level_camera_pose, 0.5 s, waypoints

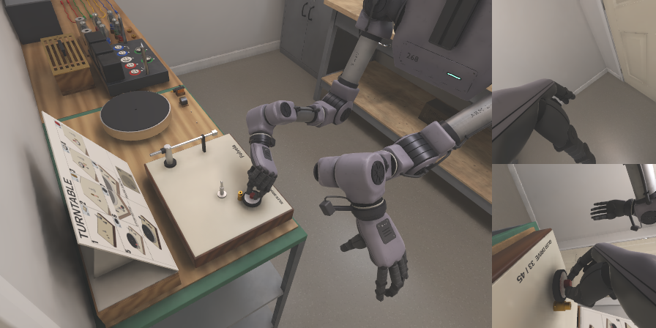R 46 728 585, -46 72 -52, 56 -22 -80, 3, tips 15 34 124, 21 59 125, 5 45 63, -12 43 56, -28 40 51. L 272 639 313, -1 100 -1, -51 0 86, 96, tips 15 12 123, 26 -105 124, 5 -106 125, -16 -106 122, -40 -102 103. Base. Camera 1697, 3 72 69, 100 -4 0
R512682396454572448556478420003t500500500i500500500m500500500r500500500l500500500 L568660328499600499449500586096t500500500i500500500m500500500r500500500l500500500 B500500500

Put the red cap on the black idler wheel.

R512682396454572448556478420006t500498500i500502500
